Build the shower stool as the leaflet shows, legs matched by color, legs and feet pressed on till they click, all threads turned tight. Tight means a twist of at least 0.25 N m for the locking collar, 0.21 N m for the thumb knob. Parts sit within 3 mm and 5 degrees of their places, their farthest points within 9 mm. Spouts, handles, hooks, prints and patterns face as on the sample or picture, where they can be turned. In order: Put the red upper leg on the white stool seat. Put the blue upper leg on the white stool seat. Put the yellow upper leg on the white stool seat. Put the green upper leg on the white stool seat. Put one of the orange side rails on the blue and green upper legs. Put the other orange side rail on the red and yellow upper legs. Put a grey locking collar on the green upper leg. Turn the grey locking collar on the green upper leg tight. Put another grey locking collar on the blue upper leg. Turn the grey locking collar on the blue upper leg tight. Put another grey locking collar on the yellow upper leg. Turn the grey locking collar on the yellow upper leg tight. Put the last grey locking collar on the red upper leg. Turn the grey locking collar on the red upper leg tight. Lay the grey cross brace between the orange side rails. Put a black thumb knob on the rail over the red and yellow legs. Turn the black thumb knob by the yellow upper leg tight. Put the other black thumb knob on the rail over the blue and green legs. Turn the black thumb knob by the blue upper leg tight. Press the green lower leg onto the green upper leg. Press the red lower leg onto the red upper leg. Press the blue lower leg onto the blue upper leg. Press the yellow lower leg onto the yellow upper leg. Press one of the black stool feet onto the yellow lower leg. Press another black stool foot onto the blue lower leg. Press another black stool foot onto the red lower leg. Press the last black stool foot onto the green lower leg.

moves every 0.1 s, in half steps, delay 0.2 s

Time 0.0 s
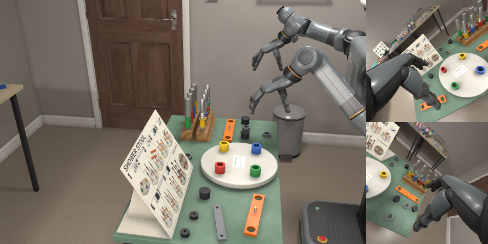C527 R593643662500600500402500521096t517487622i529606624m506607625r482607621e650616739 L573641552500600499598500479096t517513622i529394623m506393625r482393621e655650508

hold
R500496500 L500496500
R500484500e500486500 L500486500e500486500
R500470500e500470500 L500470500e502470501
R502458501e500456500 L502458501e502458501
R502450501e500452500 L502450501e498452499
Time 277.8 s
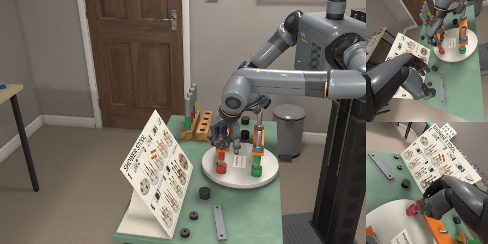C527 R535685567501600499406500466030t516525623i526569624m506573625r486543556e573648666 L532651507515598485548479415049t517486623i527421625m506421625r487460567e620589477

L483478501503462511500e524540497
L487476494505462512500e523538499
L489474488507462512500e530534499
L493474481507464511500e527530500
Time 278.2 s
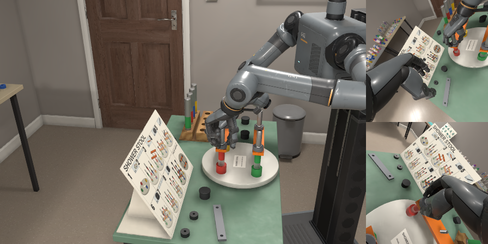C527 R535685567500600499406500466030t516525623i526569624m506573625r486543556e573649666 L528647508511599490571485432049t517486623i527421625m506421625r487460567e625599476

L496474480505468510500e527526500
L498476479505472510500e525524501
L500480481504478507500e523518501
L501484484505482506500e516512501
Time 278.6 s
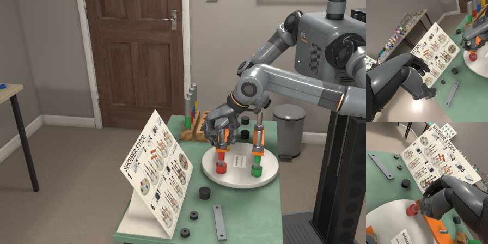C527 R535685567501600499406500466030t516525623i526569624m506573625r486543556e573648666 L527641504504600497588495452049t517486623i527421625m506421625r487460567e631606476

L499488489503488505500e510508501
L500494494e506502500
Rt513529490 L501500498500498500500e502504501
Le500502500
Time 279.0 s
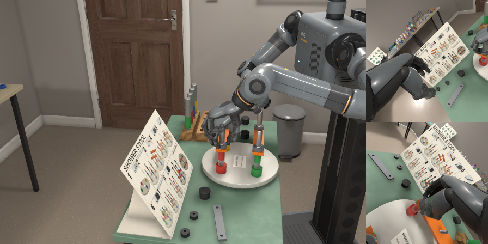C527 R535685567501600499406500466030t516525623i526569624m506573625r486543556e573648666 L527638501500600500593500463049t517486623i527421625m506421625r487460567e635609476

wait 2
Rt508518495i499494499m499490497 Lt500499500
R500498500t501503500i500499500m500498500 Lt500493500i500503500m500503500r500500499
Rt500499500i500501500m500501500 Lt500498500i500502500m500502500r500500499
Rt500499500i500501500m500501500 Lt500494500i500503500m500503500
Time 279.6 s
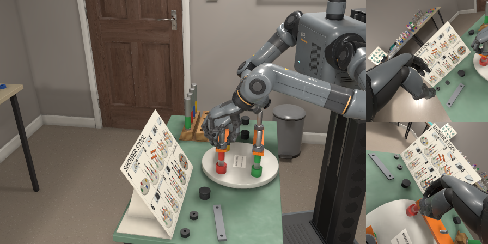C527 R535685567501600499406500466030t517525623i526569624m506573625r486543556e573649666 L527638501500600500593500463049t517486623i527421625m506421625r487460567e635609476

R499496502t500499500i500502500m500502500 Lt500501500i500501500m500501500r500500501
R499492502t501498500i500503500m500502500 Lr500500501
R499476502t501491500i501508500m500507500r500499503 L499514502m500499500
R500456500t500491500i501511500m500506500r500499505 L500532500500498500500
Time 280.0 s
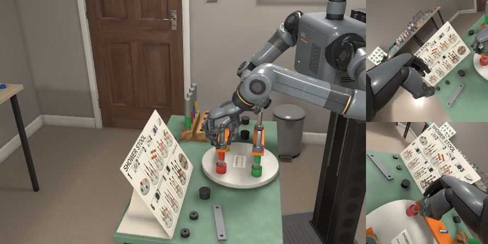C527 R535684567501600499406500467035t516522624i526571624m506575625r486543556e573649665 L527638501500600500593500463041t517481624i526423625m506424625r487460566e635609476

R501430498t500494500i501506501m500502500r500500506 L502560501500492500500
R500410500i500501500r500499506e476478489 L502584501500488500500
R493412515r500499505e475474499 L502598501500486500500
R481428534t500501500r500499504 L500606500498482501500
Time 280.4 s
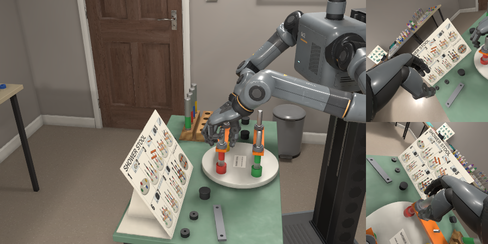C527 R534675567500600499405500467051t517514624i527581625m506581625r487542561e571647664 L527645501500600500594500466043t517483623i526423625m506423625r487460567e636612477

R466460563501504498500t500501500 L499608502498480501500
R455488587501506498500 L501606502500482500500
R450502596500510500500 L501606502500482500500
R447504597500514500500 L501608502499482502500
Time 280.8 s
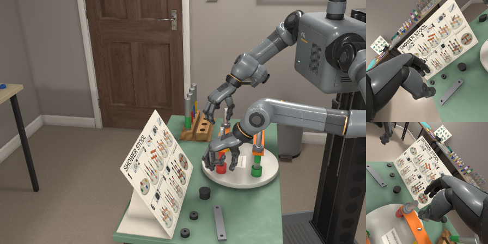C527 R530660575501600499405500469049t517514624i526579624m506580625r487541566e568643668 L527668501500600500598500478043t517483623i526423625m506423625r487460567e638621480

R451504594500516500500e520488565 L501606502499482502500
R450506596502516501500 L502608501498482499500
R454506597502516501500 L500600500498484499500
R457506600500516500500 L499588502499488502500
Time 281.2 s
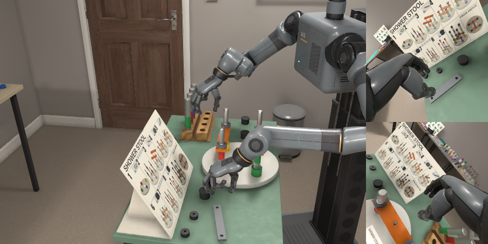C527 R519661595501600499403501478049t517514624i526579624m506580625r487541567e572642683 L527691501500600500600500492043t517483623i526423625m506423625r487460567e639633486

R463506602500516500500 L499570502499492502500
R469506601502518501500 L500548500
R474504605502518501500e537482557 L500524500
R480504607502516501500e541478558 L501506498
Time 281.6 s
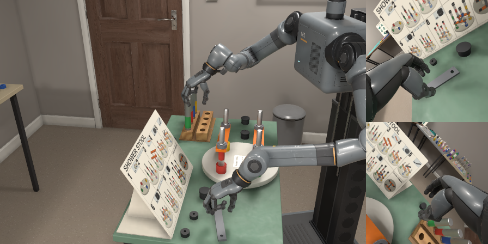C527 R510662617501600499401501489049t517514624i526579624m506580625r487541567e579640695 L527711501500600500600500501043t517483623i526423625m506423625r487460567e638644493

R489506605500516500500e546480554
R495506607500516500500
R500506609502518501500
R507506607502518501500 L500500500
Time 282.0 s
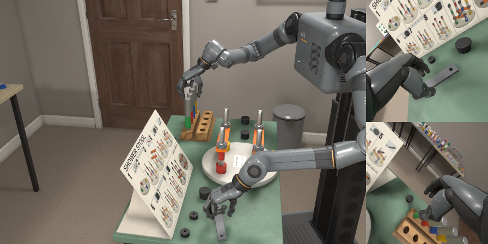C527 R505663640501600499400501502049t517514624i526579624m506580625r487541567e587636707 L527714501500600500600500502043t517483623i526423625m506423625r487460567e638645495

R514506605502516501500
R518504606502516501500
R524504606500516500500
R531504604500516500500
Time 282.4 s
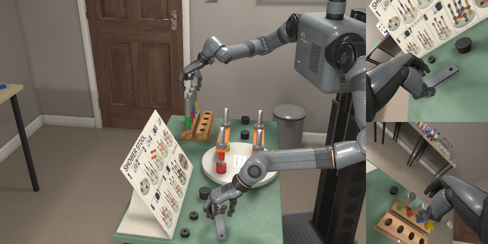C527 R506665663500600499401501515049t517514624i526579624m506580625r487541567e600631717 L527714501500600500600500502043t517483623i526423625m506423625r487460567e638645495

R536506601502516501500e570476523
R537506599502516501500e569476519
R539504600502516499500
R539504598501514498500
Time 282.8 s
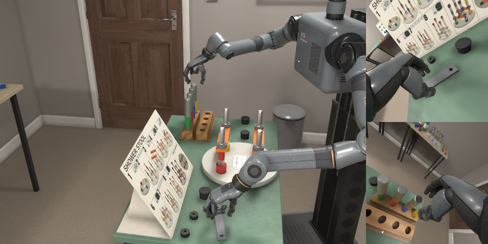C527 R512666686500600499404500527049t517514624i526579624m506580625r487541567e616626724 L527714501500600500600500502043t517483623i526423625m506423625r487460567e638645495

R537506593500512500500
R533506583502508501500
R526506566
R517504547
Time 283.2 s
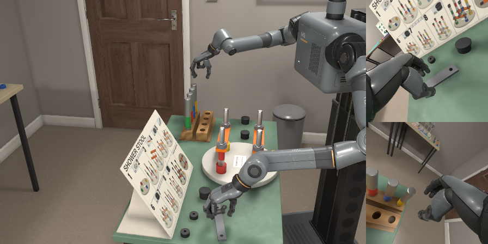C527 R520667707500600499407501537049t517514624i526579624m506580625r487541567e630623725 L527714501500600500600500502043t517483623i526423625m506423625r487460567e638645495

R509502524
hold
hold
hold
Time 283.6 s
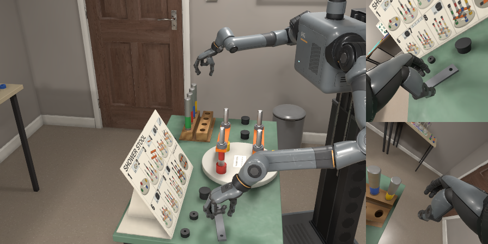C527 R524668718500600500407500538049t517514624i526579624m506580625r487541567e637623725 L527714501500600500600500502043t517483623i526423625m506423625r487460567e638645495

hold
hold
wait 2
L498508501499500502500
L498518501501500504500
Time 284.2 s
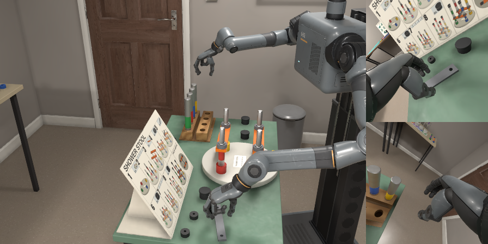C527 R524668718500600500407500538049t517514624i526579624m506580625r487541567e637623725 L527714501500600500600500502043t517483623i526423625m506423625r487460567e638645495

R498500499 L498522501
L500524500
L500520500
L500518500
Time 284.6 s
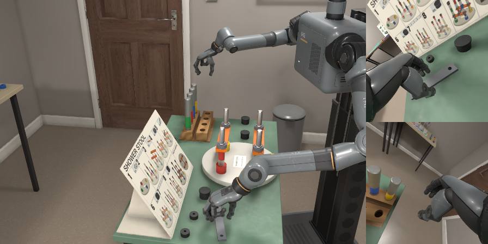C527 R524668718500600500407500538049t517514624i526579624m506580625r487541567e636623725 L526718501498600500600502502043t517483623i526423625m506423625r487460567e638647496

hold
hold
hold
hold
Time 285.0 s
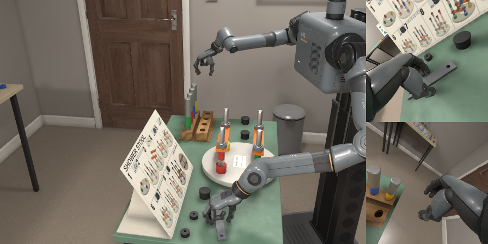C527 R524668718500600500407500538049t517514624i526579624m506580625r487541567e636623725 L526721501498600500600502502043t517483623i526423625m506423625r487460567e637648497

hold
L501502498
hold
L501500498
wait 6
L500506500t500495500i499505500m500506500
L500508500t500489500i499511500m500511500
L502508501t500497500i500501500m500501500
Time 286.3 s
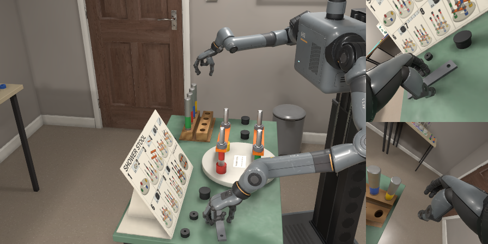C527 R524668718500600500407500538049t517514624i526579624m506580625r487541567e636623725 L526721501498600500600502502043t517483623i526423625m506423625r487460567e637648497

Lt501490499i500502500m500502499r500500498
R499500498 Lt501484497i500506499m500505498r500500497
Lt502480496i499509498m500509498r500500497
Li499507498r500500497
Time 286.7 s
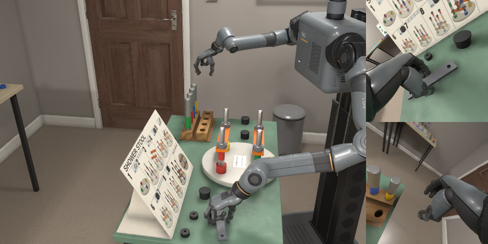C527 R524668718500600500407500538049t517514624i526579624m506580625r487541567e636623725 L526721501498600500600502502034t517479624i526429625m506428624r487460567e637648497

Lt501486496i499507498m500507498r500500497
Lt501485496r500500497
Li499508498r500500497
Lr500500497
